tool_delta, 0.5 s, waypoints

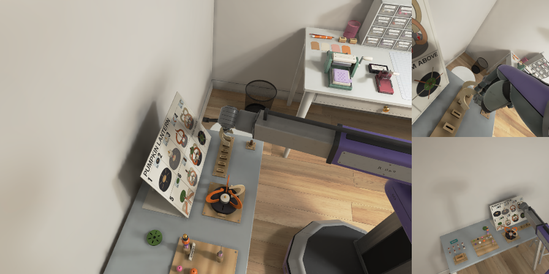R 96 937 794, 0 100 0, 22 0 98, 0, tips 16 41 121, 23 59 122, 7 53 122, -8 29 64, -17 31 56. Base. Camera 1070, 1 78 63, 100 -1 0

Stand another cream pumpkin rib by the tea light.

R497393466500500521500t499504499i500499500m499495498r500500499l500500501 B500500500
